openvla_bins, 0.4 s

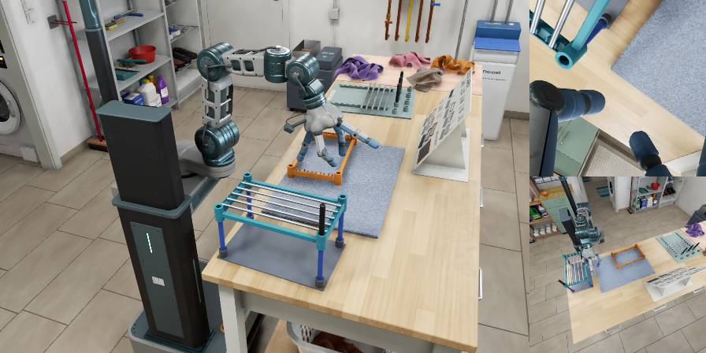R 205 -58 1317, 40 86 31, 52 -50 70, 40, tips 0 -29 157, 124 0 138, 0 30 157, -124 0 138. Base. Camera 1812, -4 -84 -55

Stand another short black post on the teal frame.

156 100 193 128 106 113 64 128 128 128 128 128 128 128 128 128 128 128 128 128 128 128
